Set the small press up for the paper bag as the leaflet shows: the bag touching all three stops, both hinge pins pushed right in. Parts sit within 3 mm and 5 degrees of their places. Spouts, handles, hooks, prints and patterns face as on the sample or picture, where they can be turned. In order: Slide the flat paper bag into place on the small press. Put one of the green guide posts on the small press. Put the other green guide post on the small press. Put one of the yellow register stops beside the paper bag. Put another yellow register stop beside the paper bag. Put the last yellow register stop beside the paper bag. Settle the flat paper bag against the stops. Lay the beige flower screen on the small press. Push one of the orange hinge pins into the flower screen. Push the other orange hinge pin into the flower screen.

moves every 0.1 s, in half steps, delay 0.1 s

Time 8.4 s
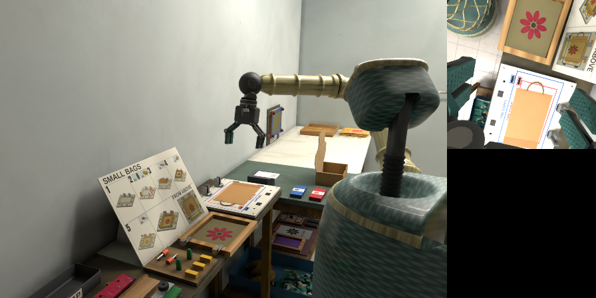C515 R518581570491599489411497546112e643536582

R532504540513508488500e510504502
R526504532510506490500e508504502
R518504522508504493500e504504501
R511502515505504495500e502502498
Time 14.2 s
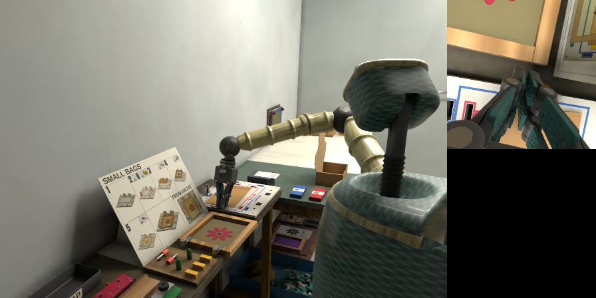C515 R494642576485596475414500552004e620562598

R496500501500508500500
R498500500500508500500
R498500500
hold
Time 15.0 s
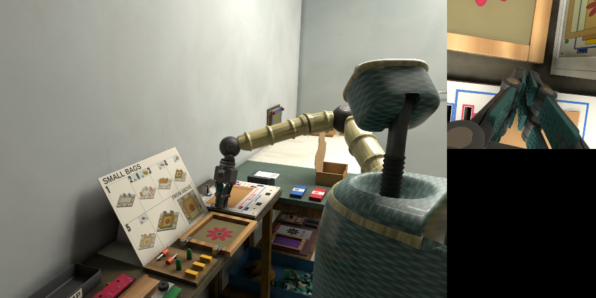C515 R493642577483595476418500557011e620561597

hold
R500500498
R500490498e502502500
R500470500e504496499
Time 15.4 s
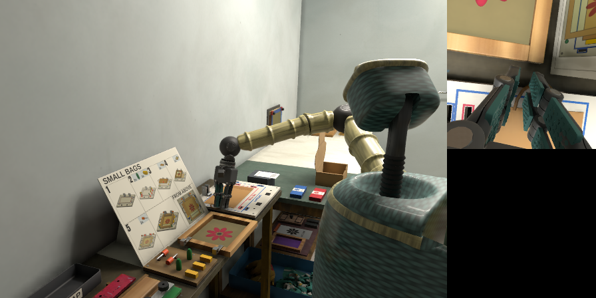C515 R493641577483595476418500557016e620561597

R496448489500504498500e502478490
R490434469502514498500e496458481
R485446448505524497524e487450475
R480472432505532495500e473446472
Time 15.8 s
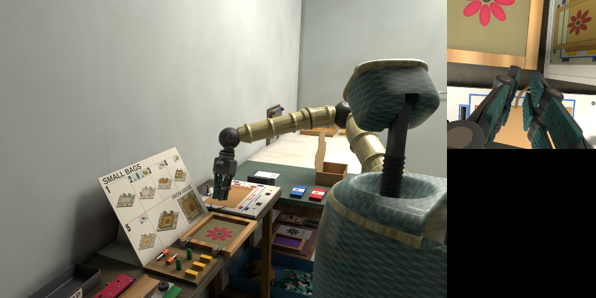C515 R491629571482596479424500565020e620553594

R478494423506536493500e462444467
R477500419506536493500e455440461
R479498420505536495500e452440457
R479496420505538495500e448438450
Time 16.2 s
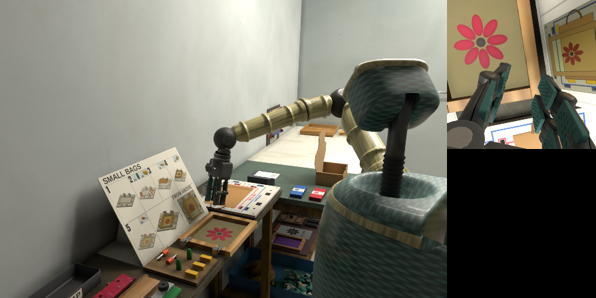C515 R486629553482598488444500583040e610541586

R477498419504538493500e441438444
R475500419504538493500e438440439
R477500419504538493500e437444435
R479498420504536493500e437446431
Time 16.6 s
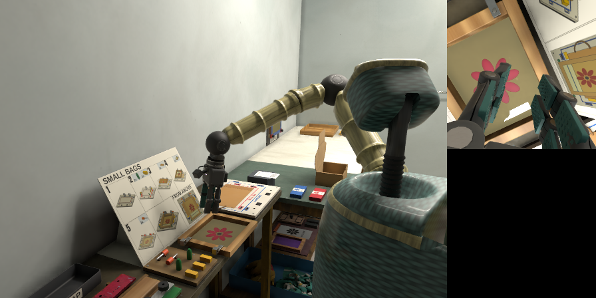C515 R481629536485599495470500596040e596527572

R479498420502536492500e438452429
R477498419502538492500e438454427
R477498419500538492500
R477498417499538494500
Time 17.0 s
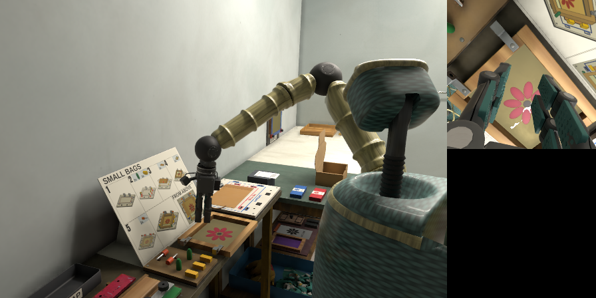C515 R476628518491600500498500600040e582517556

R477500417499536494500
R477498419499536494500e446478429
R479498420497538493500
R478500423497536493500
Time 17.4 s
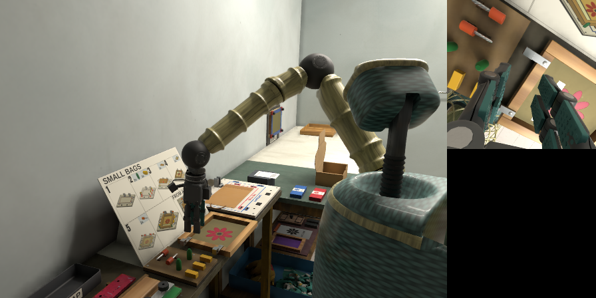C515 R471629500496600501527500596040e570511539

R482502433497530493500
R486506450497522495500
R492506472498514498500
R498504489
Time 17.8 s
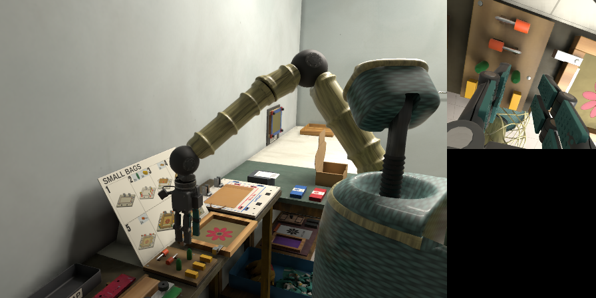C515 R468630488500600500544500590040e563509528

hold
hold
hold
hold
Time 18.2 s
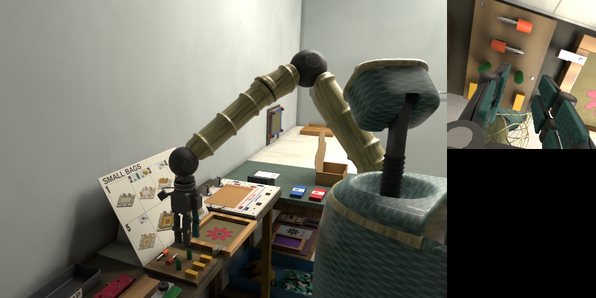C515 R468630488500600500544500590040e563509528

R503516497500500500488e492508507
R503534495
R503546495
R504548493
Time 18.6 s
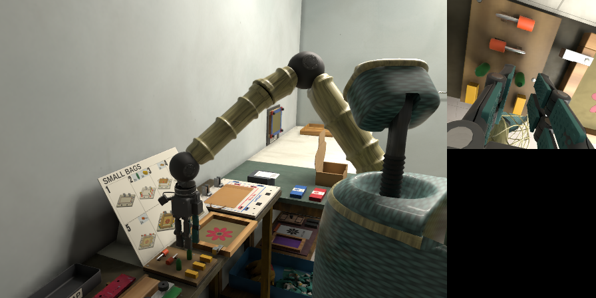C515 R468636488500600500544500590028e560511528

R503544497
R502534500
R500518500
hold
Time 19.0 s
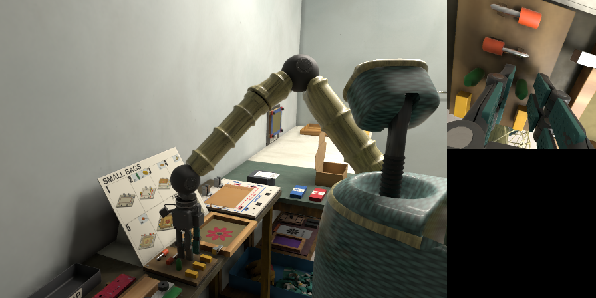C515 R469643487500600500544500590028e556513527

hold
R502500500500500500472
hold
R500500500
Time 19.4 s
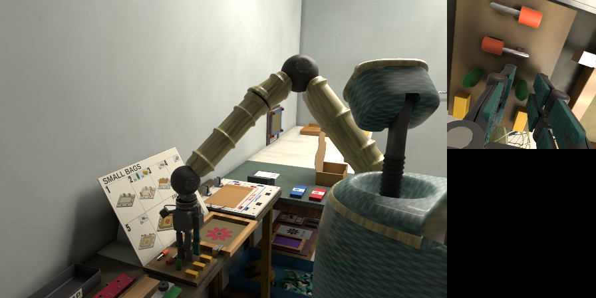C515 R469643487500600500544500590012e556513527

hold
hold
hold
R500496500
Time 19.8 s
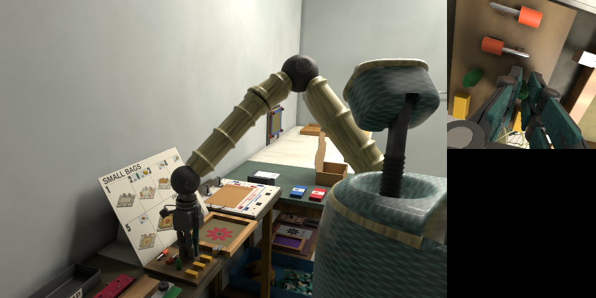C515 R469643487500600500544500590011e556513527

R500482500
R500464500e519492508
R502438502e534484514
R507424514
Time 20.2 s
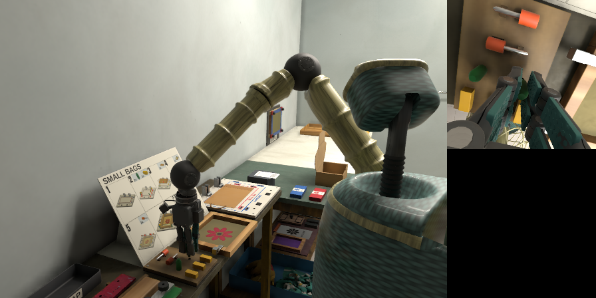C515 R469636487500600500544500590011e561511528

R525438542
R542466571
R550486589e569498560
R553498592e566504564
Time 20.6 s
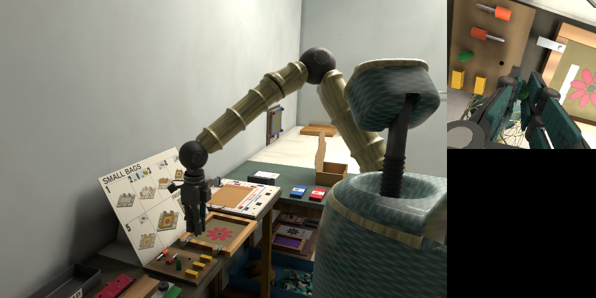C515 R477626501499600500544501590011e575508537

R553502592e565504557
R553500592e566504552
R553500592e567508550
R552500591
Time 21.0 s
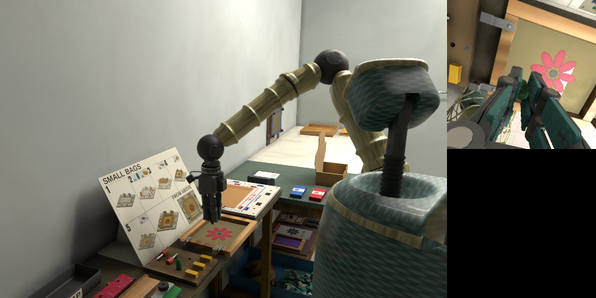C515 R489627521499600500544501590011e590509550

R553502592
R553500592e570516544
R552500591500498498500
R553500594
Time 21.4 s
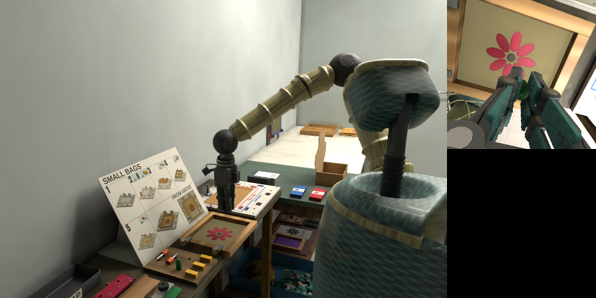C515 R500627542500600499543501590011e606513560

R553500592e569520538
R552500589e568522535
R552500591e567522531
R552500591e565524529
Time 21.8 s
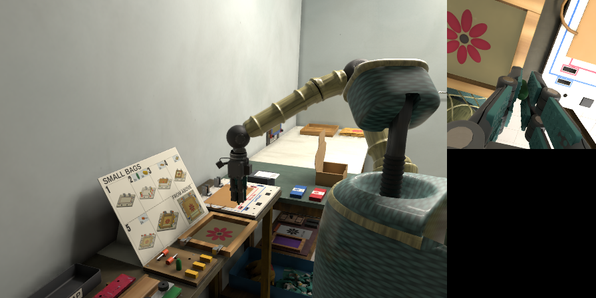C515 R512627562500600499543501590011e621518568

R552500591e566526527
R552500591e562528524
R552500591500500500500e561528522
R552500591e557528521
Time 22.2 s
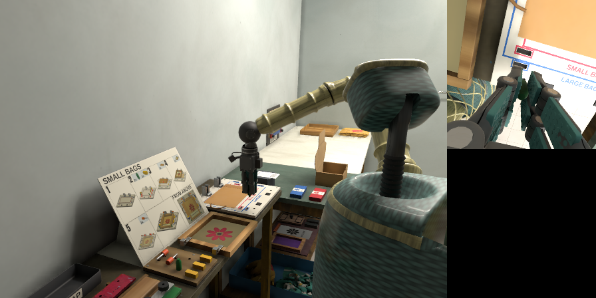C515 R524627582500600499543501590011e636525574

R551498593e553528518
R552500591e549530517
R550500591e546530516
R551500593e542530515
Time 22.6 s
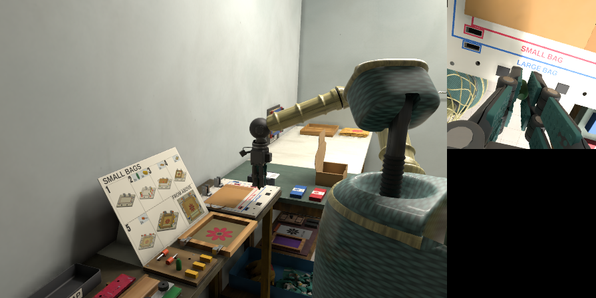C515 R536627603499600499543501590011e648532578

R552498591e540530513
R550502589e534530514
R542520579e523530515
R535542563e513530517
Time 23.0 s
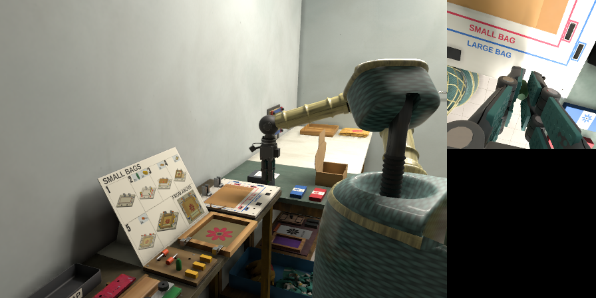C515 R547629622499600499543501590011e656539581

R519550535e503524515
R506542511
R498522498
hold
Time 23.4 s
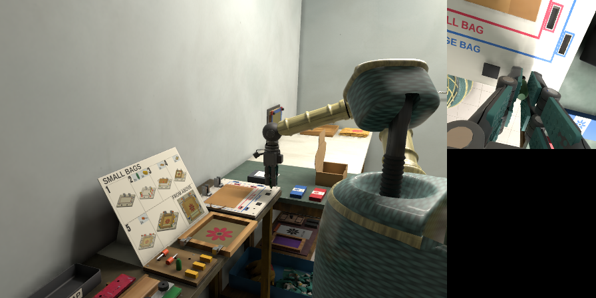C515 R550638626500600500543500590011e656543584

hold
R500500500
hold
R498504502
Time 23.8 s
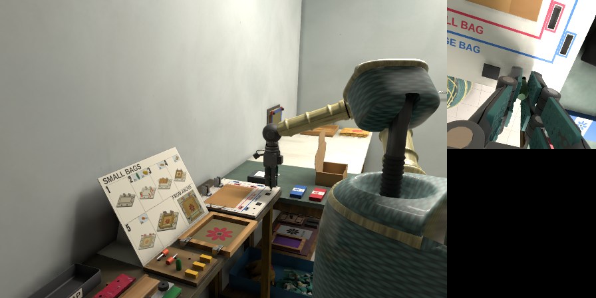C515 R550638626500600500543500590011e656543584

R497508505
R497512503
R500514500
R500516498
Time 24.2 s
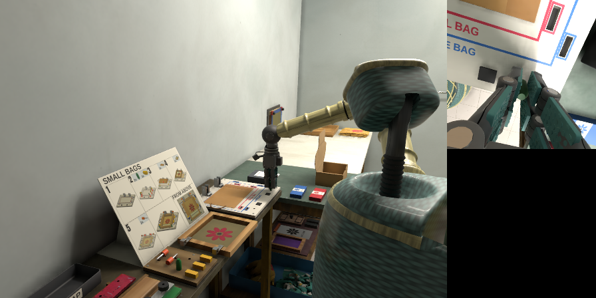C515 R549640627500600499543500590011e655543584

R500524498
R500530500
R500530500
hold
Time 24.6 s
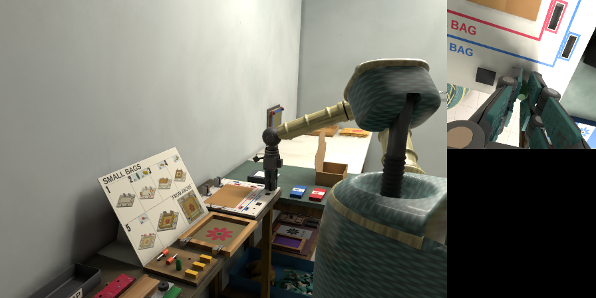C515 R549642627499600501543500590011e654544585

R500530500e498514510
hold
hold
R500518500
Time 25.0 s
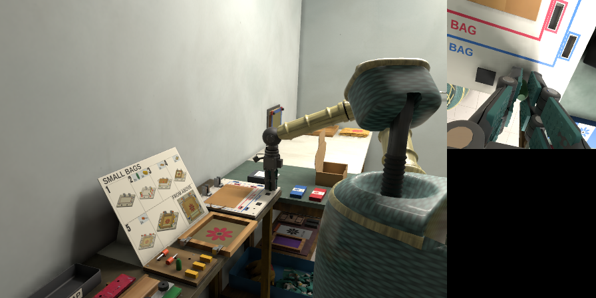C515 R550642627499600501543500590010e655544585

R500506500498500500518
R498504500
R498502500
R500496498
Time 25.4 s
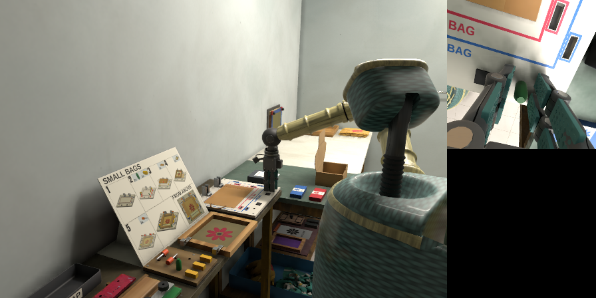C515 R549643627500600500543500590029e654544585

R502492498
R500476500
R497456495
R487438477e501478484
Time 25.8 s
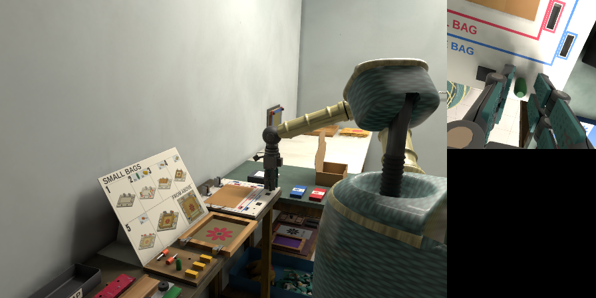C515 R549636626499600500543501590029e655542584

R473434453500500500512e494472480
R458458429e479468483
R450484413500500498500e466466486
R445498404e458466487
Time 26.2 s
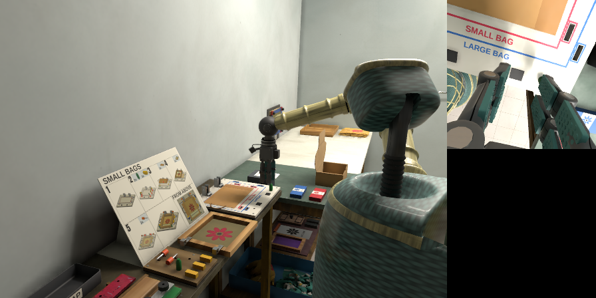C515 R541629613500600500543500590041e651535580

R447500404e456468484
R449498407e456470484
R447500406e451470483
R445500406e447470482
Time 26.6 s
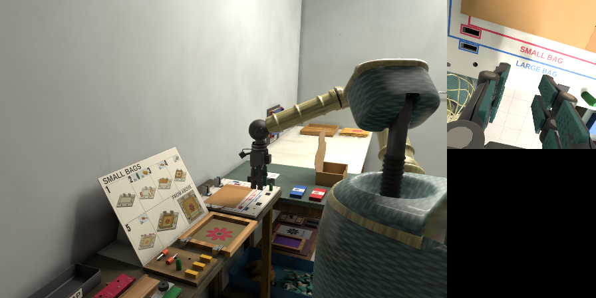C515 R528629590501600500543500590041e641528576

R447500404e445470480
R447498406e444470477
R447498406e440472476
R447500406e438472476
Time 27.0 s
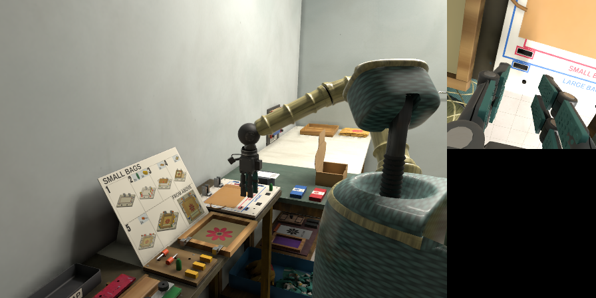C515 R518629572501600500543500590041e627521571

R447500404e434474473
R445498404500500502500e433476469
R445498406e432478466
R447498406e430478464
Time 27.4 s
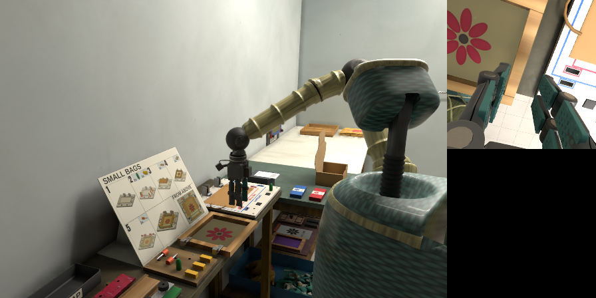C515 R506629551500600500543500590041e612515564

R445500406e431480462
R445500406e429484460
R447500406e429486460
R447498406e430488456
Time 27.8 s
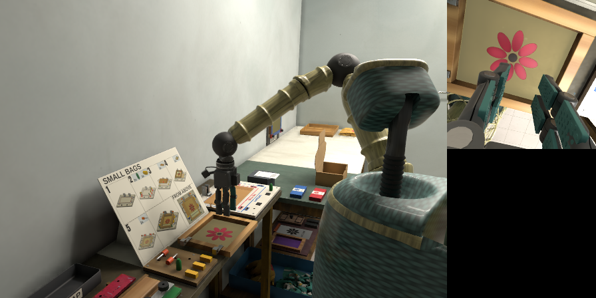C515 R495629530500600500543500590041e596511554

R447498408e430490454
R445498408e431494452
R445498406e431496450
R447500406e434498448
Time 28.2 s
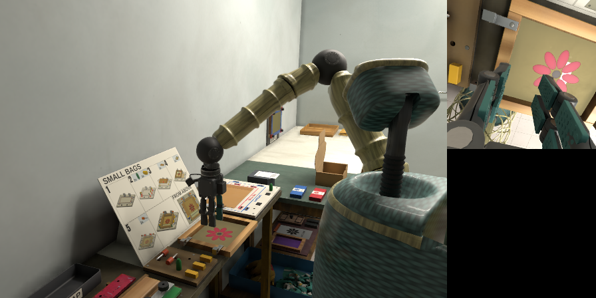C515 R481628507500600500543500590041e580509543

R445500406e434500447
R445500406e434502445
R447498408e437504443
R448498409e441506442
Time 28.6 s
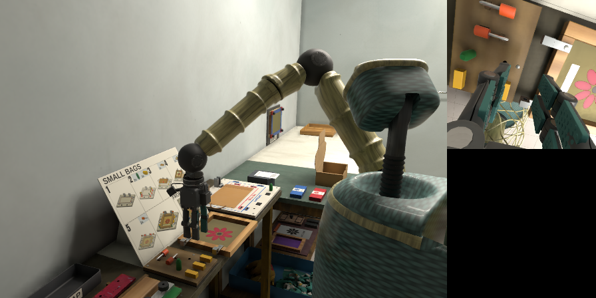C515 R471628489500600500543500590041e566509530

R452500414500500502500e445508445
R463506435e456510458
R475508458e469508473
R488506481e484506488
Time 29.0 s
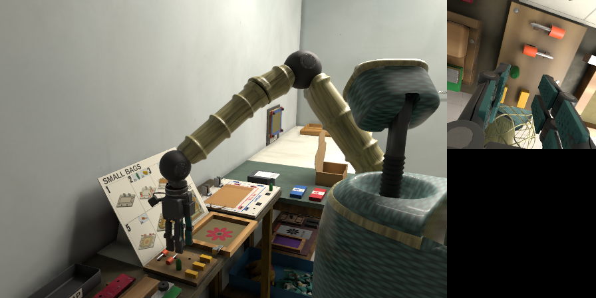C515 R463630474500600500543500590041e556511521

Re496502499
hold
R500500500500500500500
R500504500500500500488
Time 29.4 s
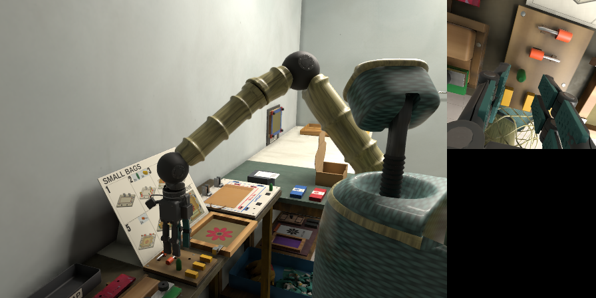C515 R462630474500600500543500590041e555511520

R500516500
R502532500
R502544498
R502548498e478516497
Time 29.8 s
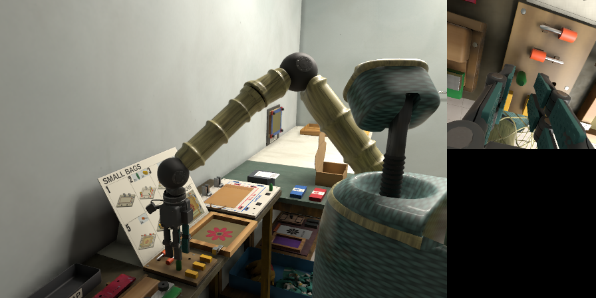C515 R463636473500600499543501590029e552512519

R502544500e480516500
R500534500e482512498
R500518500e490506498
Re498502500
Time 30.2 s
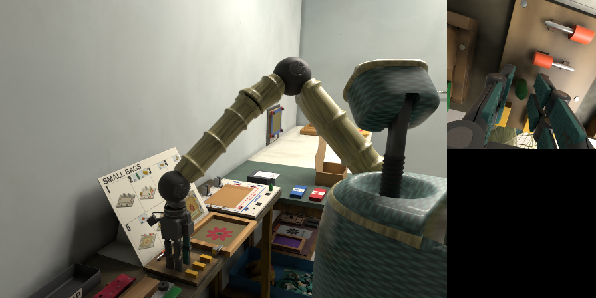C515 R463644473500600499543500590029e549515519

hold
R500500500500500500471
hold
hold
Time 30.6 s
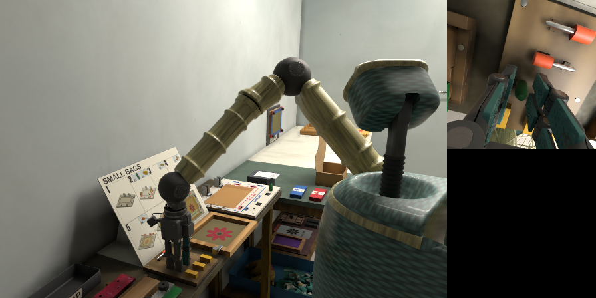C515 R463644473500600500543500590012e549515519

hold
hold
hold
R500496500
R500482500
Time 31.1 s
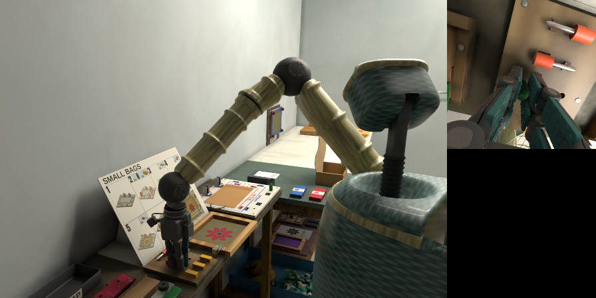C515 R463644473500600500543500590011e549515519

R500464500
R503440503
R508426512e542476515
R524438538e552480534
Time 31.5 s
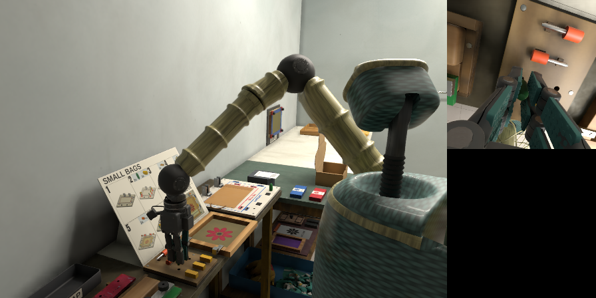C515 R463634474500600500543501590011e555511521

R540462568e561484550
R551486585e563490559
R552496587e561492558
R554500588e562496555
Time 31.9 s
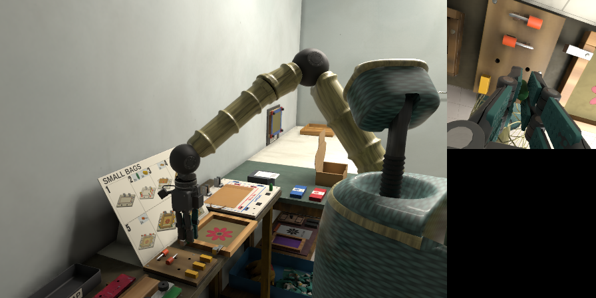C515 R473627491499600499543501590011e569508533

R554500588e564498553
R554500588e564502553
R554500590e566502552
R554502590e567504550
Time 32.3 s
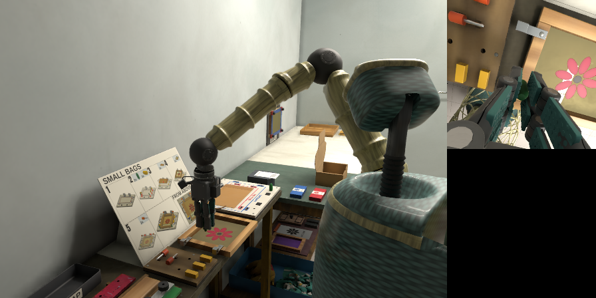C515 R486627511499600499543501590011e584508545

R554500588e567508548
R554500588e570510546
R554500588e571512542
R554500588e569514540
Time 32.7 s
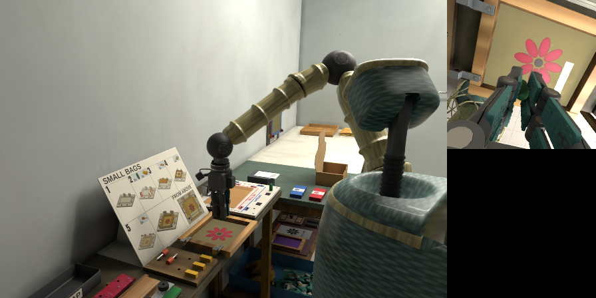C515 R498627531499600499543501590011e600511556

R552500587e569516538
R552500587e570518536
R554500588500500498500e570522534
R552500587e569522532
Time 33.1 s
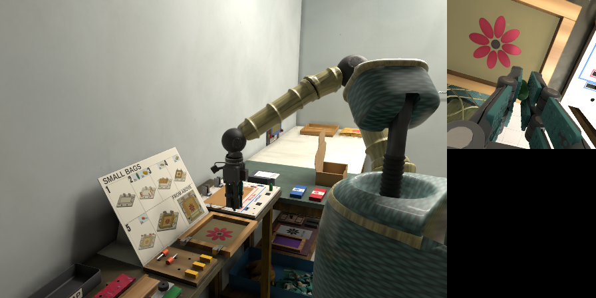C515 R508627548499600499543501590011e616515564

R552500589e569524530
R552500589e568524527
R551504585e564526526
R545522575
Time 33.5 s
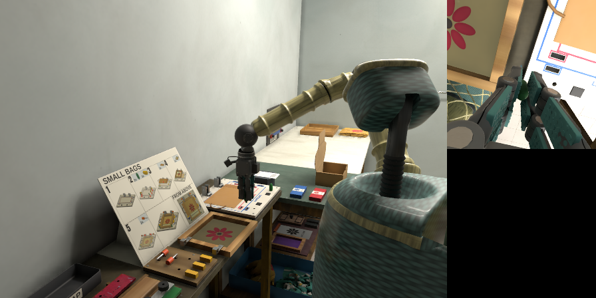C515 R520627567500600499543501590011e632521571

R534542559
R517548533
R506542511
R500522500
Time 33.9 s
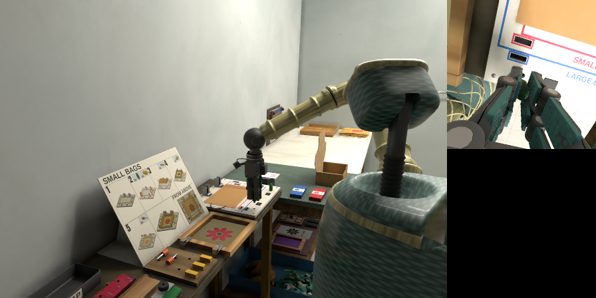C515 R526636578500600499543500590011e634525575

R500506498
R500500498e503506505
hold
R498500500
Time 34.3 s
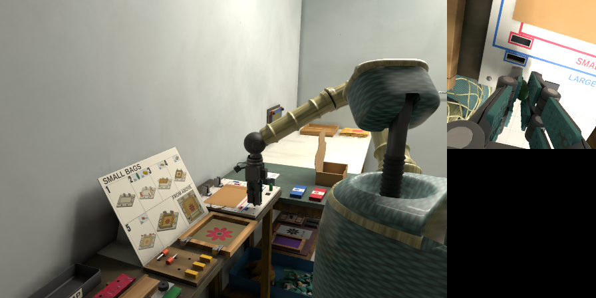C515 R527638578500600500543500590011e634526575

hold
hold
R498504500
R497510497
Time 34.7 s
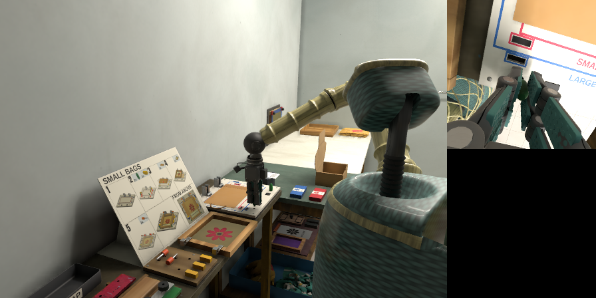C515 R526638578500600500543500590011e634526575

R497514497
R498516500
R500518500
R500522500
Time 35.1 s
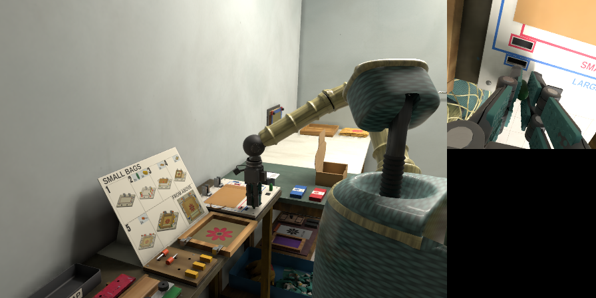C515 R526641578500600500543500590011e632527576

R498528498
R498528498
R498528500
hold
